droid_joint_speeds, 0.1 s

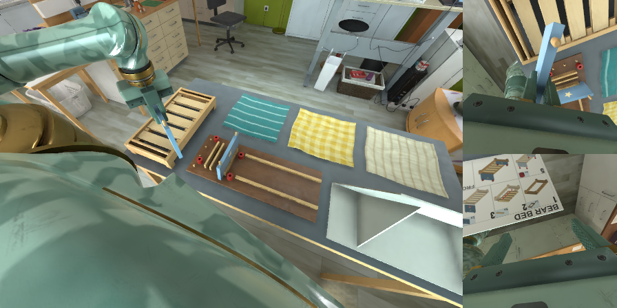R joints 141 38 -141 70 -111 130 -51, 478 -427 385, -20 -28 -94, 32 -93 20, 110. L joints 103 104 -94 136 131 -116 140, 255 420 204, 0 -1 -100, 93 -35 0, 12. Torso joints 417. Base. Head 37 56. Camera 98 43 541, 44 34 -83, 60 -80 0

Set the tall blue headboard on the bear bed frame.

[-0.02, 0.00, 0.01, 0.00, 0.00, -0.01, 0.01, 0.00, 0.00, 0.33, -0.01, -0.01, -0.04, -0.12, 0.37, 1.00, 0.006, 0.000, 0.000, 0.00, 0.00, 0.00]
